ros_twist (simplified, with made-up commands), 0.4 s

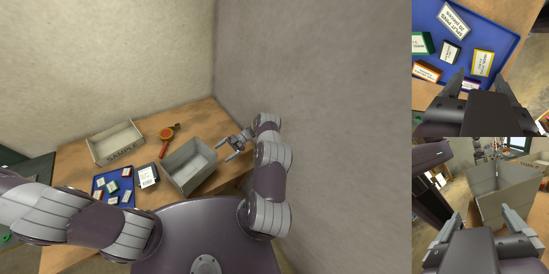R 408 -152 167, -39 88 -28, 92 40 -4, 94. L 175 467 86, -1 -1 -100, -92 -40 1, 71. Base. Camera 16 -9 866, 60 -8 -80, -13 -99 0

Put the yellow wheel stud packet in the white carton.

right_twist: {linear: {x: 0.000, y: 0.000, z: 0.000}, angular: {x: 0.00, y: 0.00, z: 0.00}}
right_gripper: {position: 0.094}
left_twist: {linear: {x: -0.004, y: -0.001, z: -0.047}, angular: {x: 0.00, y: 0.00, z: -0.01}}
left_gripper: {position: 0.071}
cmd_vel: {linear: {x: 0.000, y: 0.000}, angular: {z: 0.000}}
